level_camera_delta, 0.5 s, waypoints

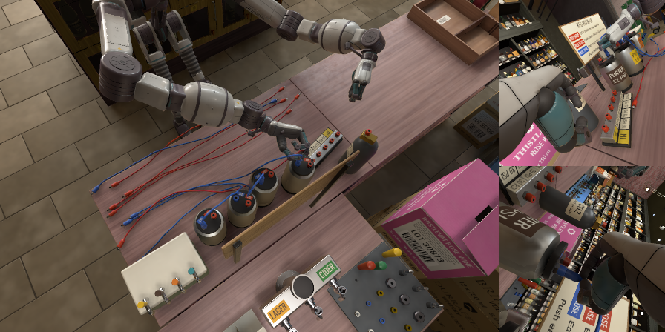R 234 926 443, 41 15 -90, 91 1 41, 0, tips 20 46 134, 28 67 137, 9 55 83. L 490 987 762, -11 88 -46, 22 47 86, 10, tips 24 -36 133, 26 -80 135, 8 -54 93. Base. Camera 1184, 4 91 40, 100 -4 0

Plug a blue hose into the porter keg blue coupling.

R499504499501500501501t506518489i503480487m500501499 L501502498500500500499t500500499i500500500m500500500 B500500500
